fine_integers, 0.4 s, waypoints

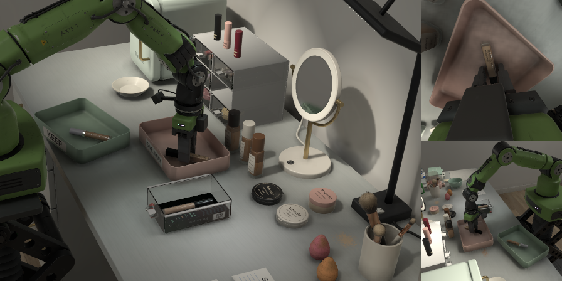R 496 18 21, 0 0 -100, -71 -71 0, 30. Camera -147 -1313 968, 40 75 -52, 90 -44 5
49571,1827,2054,29026,-11981,-26,2978

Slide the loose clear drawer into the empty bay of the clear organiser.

49509,1768,5847,29029,-11980,-12,2978
